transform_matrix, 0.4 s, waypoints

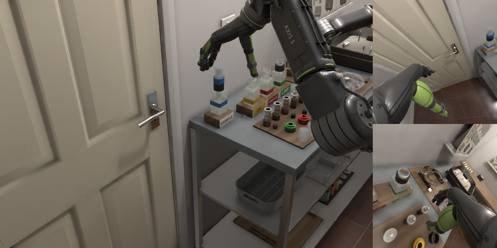R 430 -370 148, -1 0 -100, 25 -97 0, 52, tips 15 14 124, 24 80 125, 6 80 125, -10 40 66, -22 39 60. L 462 338 442, 0 0 -100, -100 0 0, 96, tips 15 12 123, 21 -106 124, 4 -106 125, -13 -107 122, -28 -104 102. Base. Camera 104 1101 831, 45 -71 -54, -85 -52 -4
right matrix: 0.968 0.249 -0.012 0.430 0.249 -0.969 -0.002 -0.370 -0.012 -0.001 -1.000 0.148; gripper: 0.052; thumb: 0.015 0.014 0.124; index: 0.024 0.080 0.125; middle: 0.006 0.080 0.125; ring: -0.010 0.040 0.066; little: -0.022 0.039 0.060
left matrix: 0.001 -1.000 -0.004 0.462 -1.000 -0.001 -0.003 0.338 0.003 0.004 -1.000 0.442; gripper: 0.096; thumb: 0.015 0.012 0.123; index: 0.021 -0.106 0.124; middle: 0.004 -0.106 0.125; ring: -0.013 -0.107 0.122; little: -0.028 -0.104 0.102
base: 0.000 0.000 0.000

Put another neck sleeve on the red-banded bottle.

right matrix: 0.998 0.059 -0.010 0.317 0.059 -0.998 0.002 -0.357 -0.010 -0.003 -1.000 0.062; little: -0.021 0.039 0.060
left matrix: 0.001 -1.000 -0.003 0.463 -1.000 -0.001 -0.004 0.338 0.004 0.003 -1.000 0.442
